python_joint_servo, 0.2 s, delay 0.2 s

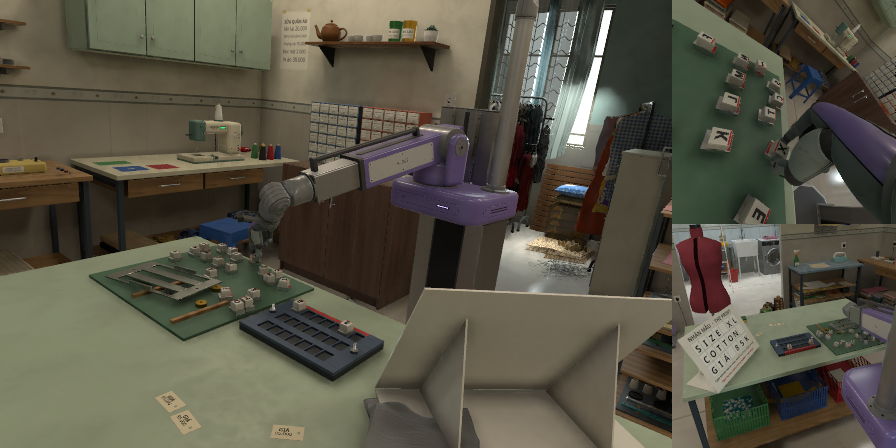R joints 9 76 128 -37 -85 107, 611 -202 42, 0 0 -100, -34 -94 0, 3, tips 15 31 122, 16 64 122, 6 35 83, -8 31 75, -18 31 67. Torso joints 668. Base. Camera 1357 857 518, -68 -68 -27, -72 69 8
arm.servo_j([0.156, 1.331, 0.128, -0.637, -1.489, 1.864])
arm.gripper.move(0.003)
arm.move_thumb(0.015, 0.031, 0.122)
arm.move_index(0.016, 0.064, 0.122)
arm.move_middle(0.006, 0.035, 0.083)
arm.move_ring(-0.008, 0.031, 0.075)
arm.move_little(-0.018, 0.031, 0.067)
torso.move(0.668)
base.move(0.000, 0.000, 0.000)

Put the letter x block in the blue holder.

arm.servo_j([0.155, 1.389, 0.120, -0.635, -1.536, 1.830])
arm.gripper.move(0.000)
arm.move_thumb(0.016, 0.036, 0.120)
arm.move_index(0.016, 0.057, 0.121)
arm.move_middle(0.007, 0.033, 0.076)
arm.move_ring(-0.008, 0.029, 0.069)
arm.move_little(-0.017, 0.030, 0.063)
base.move(0.000, 0.000, -0.001)
